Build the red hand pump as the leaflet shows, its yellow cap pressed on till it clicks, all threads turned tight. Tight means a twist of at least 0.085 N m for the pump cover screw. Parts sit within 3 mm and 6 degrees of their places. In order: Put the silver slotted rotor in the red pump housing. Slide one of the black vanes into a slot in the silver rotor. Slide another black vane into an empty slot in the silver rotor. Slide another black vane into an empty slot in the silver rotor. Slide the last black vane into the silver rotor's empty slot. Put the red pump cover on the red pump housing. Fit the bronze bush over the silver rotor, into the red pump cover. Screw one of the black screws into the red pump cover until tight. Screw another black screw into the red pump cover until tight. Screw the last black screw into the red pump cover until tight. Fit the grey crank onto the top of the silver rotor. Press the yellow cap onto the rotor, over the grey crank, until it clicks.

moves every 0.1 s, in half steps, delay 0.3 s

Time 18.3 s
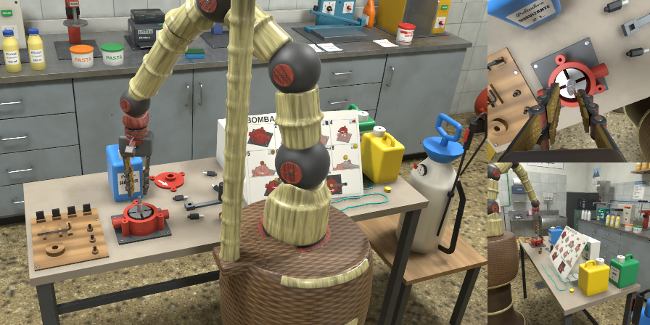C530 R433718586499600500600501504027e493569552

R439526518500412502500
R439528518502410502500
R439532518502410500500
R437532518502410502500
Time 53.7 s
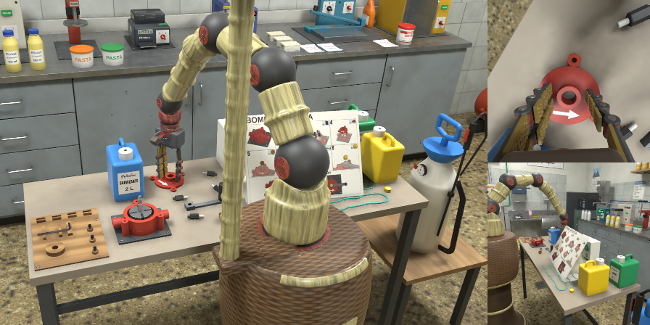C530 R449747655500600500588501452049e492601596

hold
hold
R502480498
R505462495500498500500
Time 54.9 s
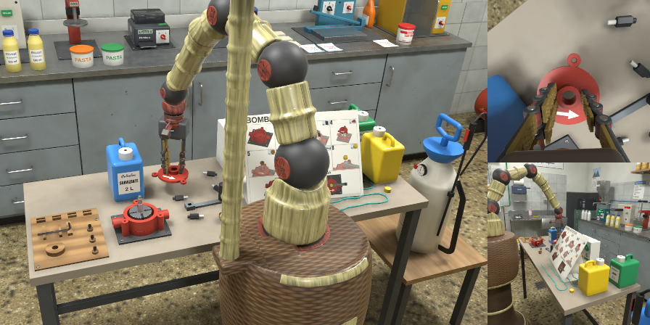C530 R454732639499600501600501491037e497586584

R452442386498470498500
R446446385498474500500
R444456386498474502500
R447470391498472502500
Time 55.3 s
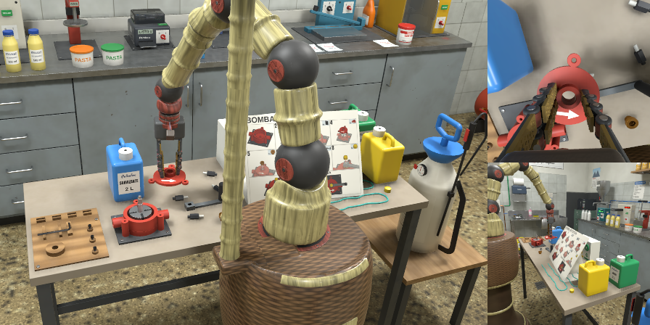C530 R452722619500600501597500523037e500574570

R453486402498470502500
R460496418498472502500
R471502441498478502500
R481500461498486500500
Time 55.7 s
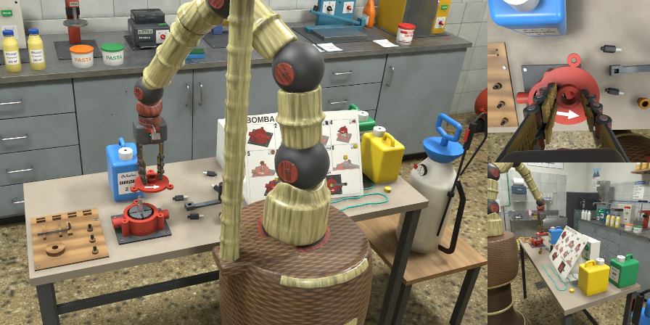C530 R441715597500600501591500541037e499568556

R492498480
hold
R503494496500500502500
hold
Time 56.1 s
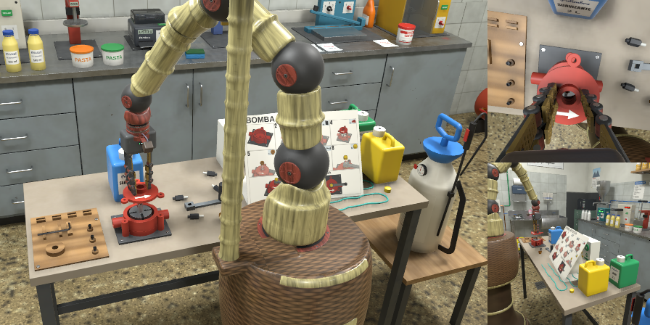C530 R435716586500600500585500553037e495568551

hold
R500502500
R500512500
R502524498
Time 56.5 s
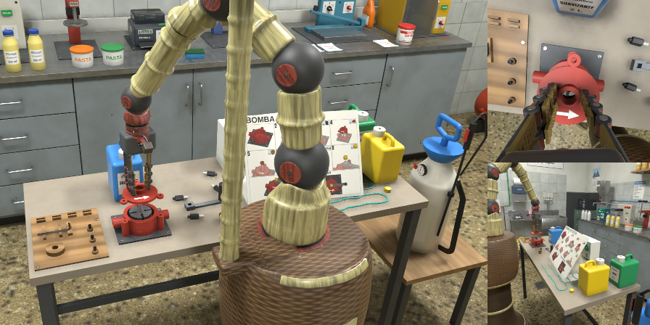C530 R435716586499600499585501553037e495568551

R502530498
R504534499
R502534500
R502534498
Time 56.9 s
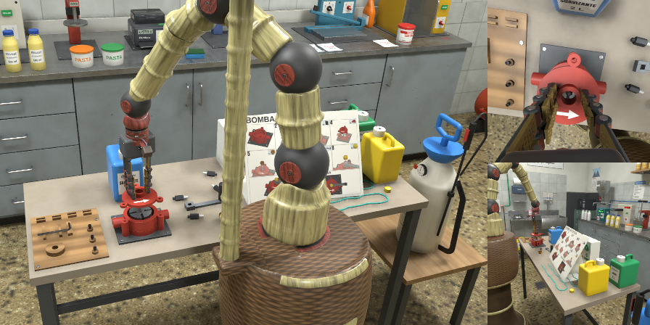C530 R435721586500600499585501553037e493569552

R502530498
R502520498
R502508498
R502500498
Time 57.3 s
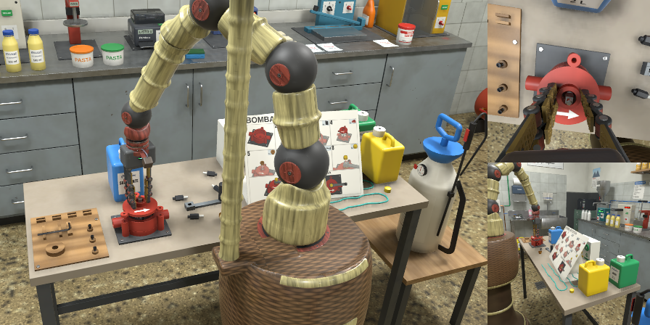C530 R435729586499600499585501553037e489574554

R504502499500498500513
hold
hold
hold
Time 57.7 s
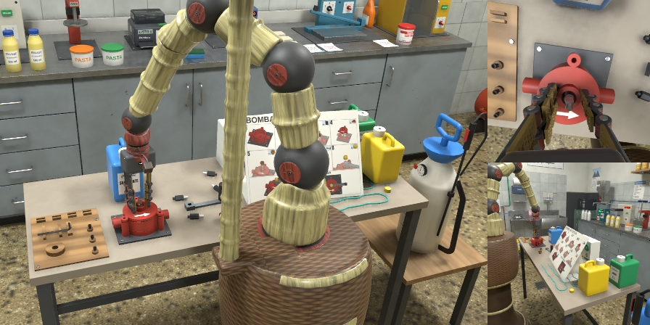C530 R435732586499600500585501553037e487576555

hold
hold
hold
hold
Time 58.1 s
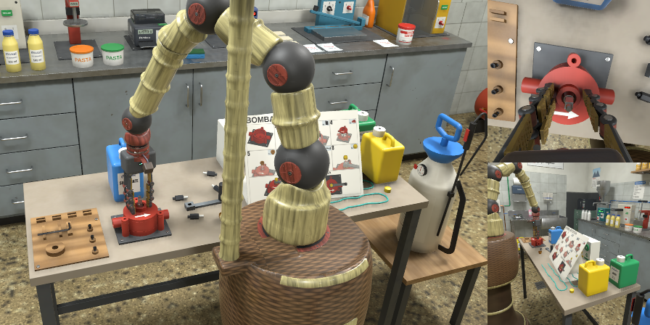C530 R435732586500600500584501554049e487577556

R502482498
R502466498500500500496
R502446498
R505440497
R510442500
R520452504500502500500
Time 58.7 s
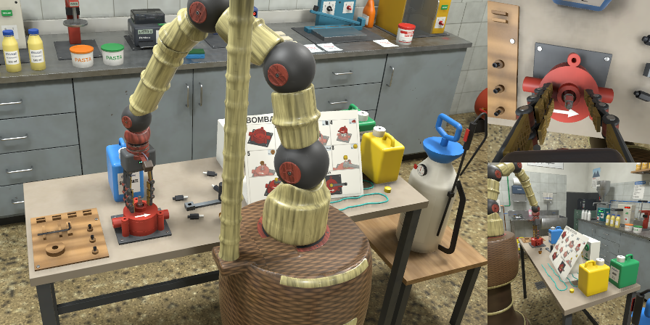C530 R435730586500600499584501554050e488575555

R541468508500504500500
R562484515500504500500
R586502520500504500500
R601518525
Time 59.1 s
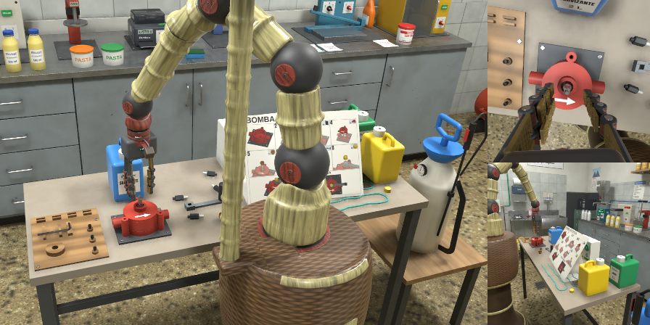C530 R437719586499600500584501554046e495569552

R613534525
R617540526
R619544525
R619544525502498498500
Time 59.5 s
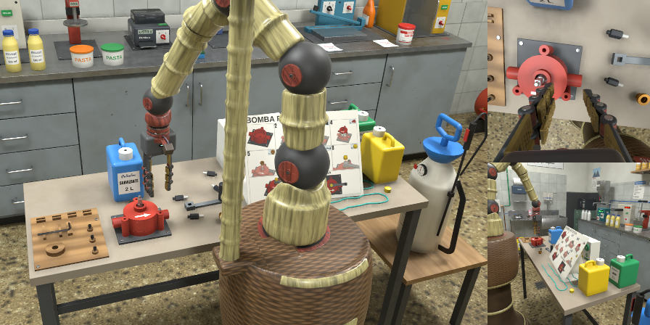C530 R452719590499600499586501552046e503566553

R618546524
R610542523
R596538520501498496500
R578530518
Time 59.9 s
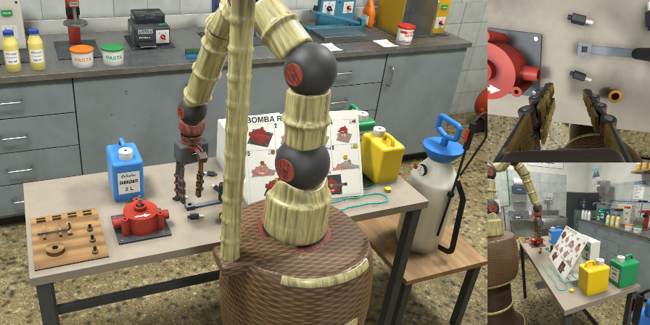C530 R472727595498600499586502552046e510567559

R557520512
R538512506
R520504502
hold
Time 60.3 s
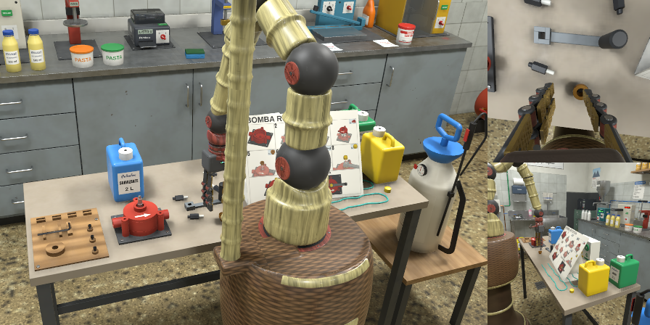C530 R492736599499600499585501553046e516571566

hold
R502498498
hold
hold
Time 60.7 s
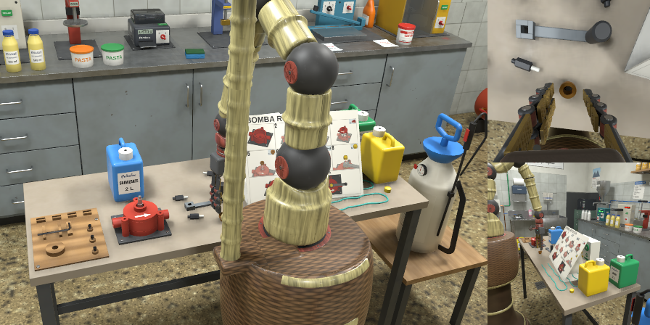C530 R498738601500600500585500553046e518572568

R502506498
R500516498
R501524496
R500526498502500502500
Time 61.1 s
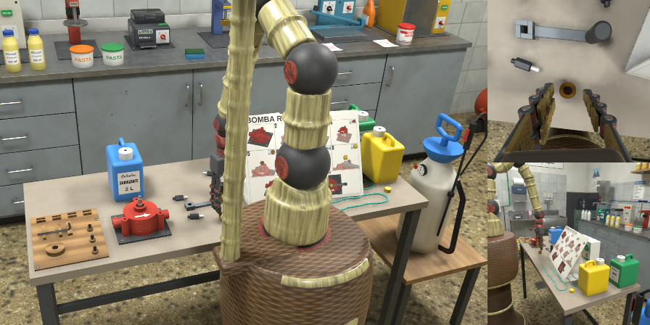C530 R499738601500600500585500553046e518572568

R503524496
R502518498502500500476
R502508498
R500504498500500500500
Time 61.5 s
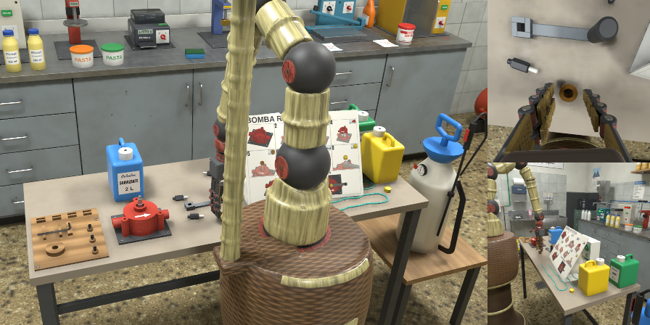C530 R498743600500600500585500553046e516575571

R502500498
hold
hold
hold
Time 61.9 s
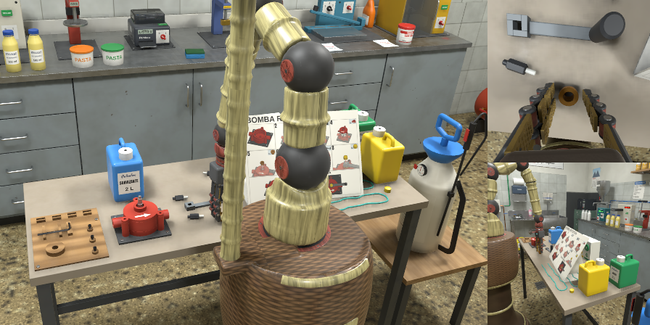C530 R498746600500600501585500553041e514577573

hold
hold
R500480498
R496462497500498500500
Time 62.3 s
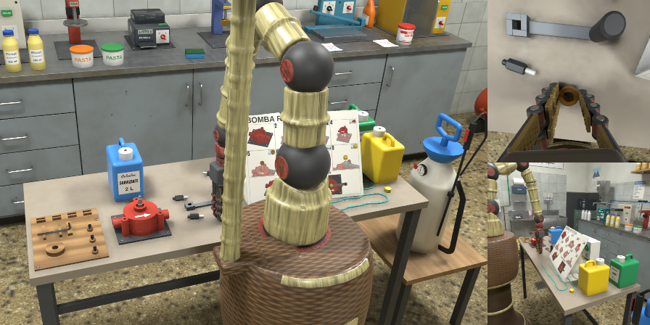C530 R498746600500600500585500553031e514577573

R481448494500494500500
R462442488500490500500
R430440483500482500500
R404438478500476502500
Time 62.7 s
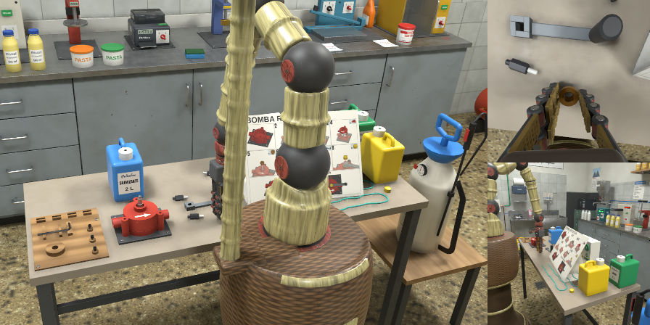C530 R498744600500600500585500553030e515575571

R389440473498472502500
R384442470498470502500
R381442471498470502500
R381442471498470502500
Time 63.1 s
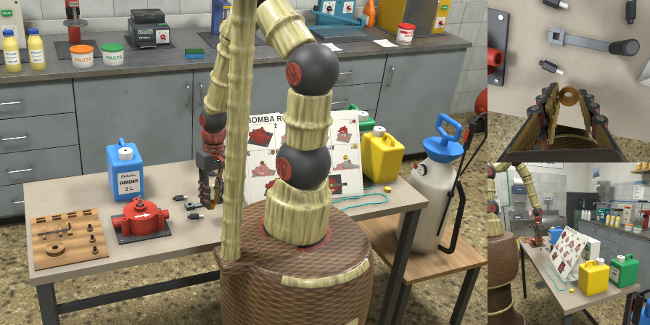C530 R485732597500600501578499563030e513568561

R381446471498470502500
R383454472500470502500
R397468477500474502500
R414482480500480502500
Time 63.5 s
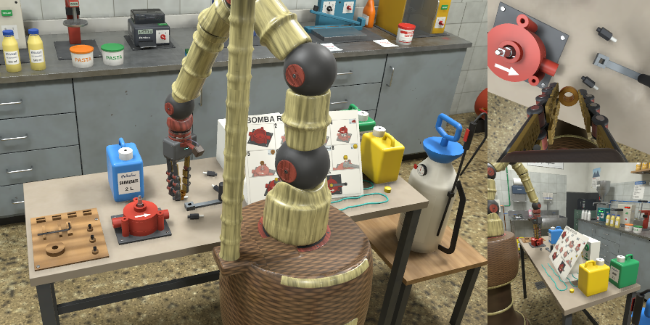C530 R462721592501600501564499577030e507565553

R440494486497486504500
R461500490499492504500
R482502496500496502500
hold
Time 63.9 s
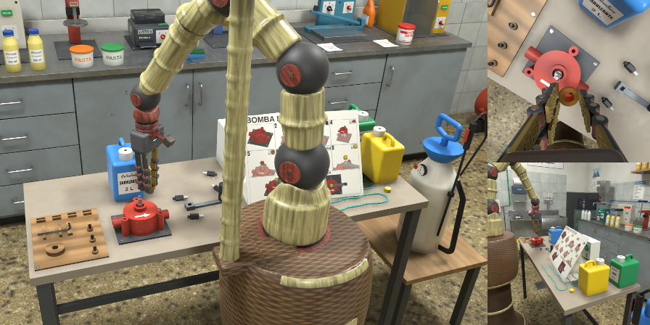C530 R441714587501600501549499587030e499566550

hold
hold
R503506496
R502518498
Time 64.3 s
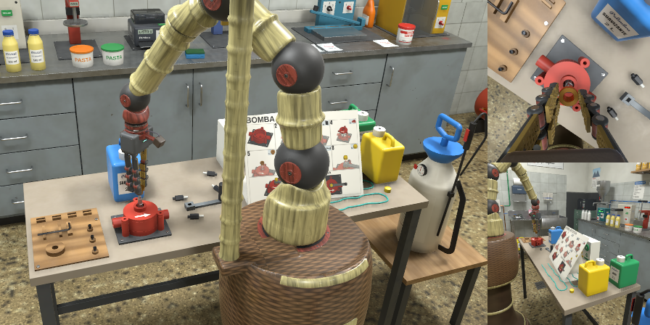C530 R435715586500600500546500589030e495567550

R504528499
R502530500
R504530499
R502528498
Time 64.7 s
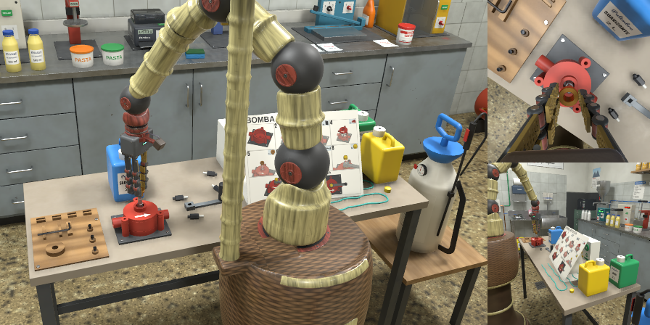C530 R435718586500600500546500589030e494568551

R502520498
R502512498
R502508498
R502506498
